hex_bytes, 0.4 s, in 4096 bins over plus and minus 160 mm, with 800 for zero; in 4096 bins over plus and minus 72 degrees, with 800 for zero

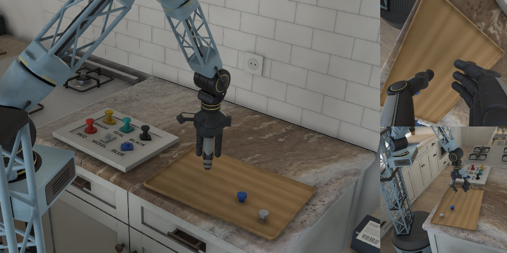R 79 898 1478, 0 100 6, 7 -6 100, 45, tips 0 -35 176, 30 32 178, 0 33 178, -30 32 178. Camera 1913, 1 47 88, 100 -2 0

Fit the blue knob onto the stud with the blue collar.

5065177D97F383A4FBB49800800800800800800800800800800800800
